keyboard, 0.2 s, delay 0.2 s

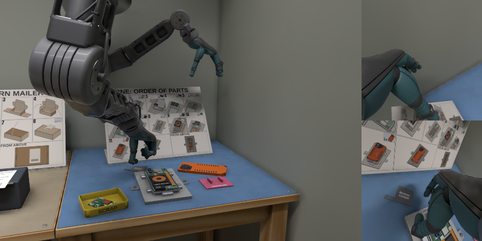R -127 327 903, 0 100 -1, 52 1 86, 26, tips 17 19 107, 17 76 108, 6 43 74, -10 40 66. L 99 39 1106, 0 100 0, -95 0 -30, 96, tips 15 12 123, 21 -106 124, 4 -106 125, -13 -107 122. Base. Camera 368, 0 20 98, 100 -1 0

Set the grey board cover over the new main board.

R> a10 f13 w15 q3 z4
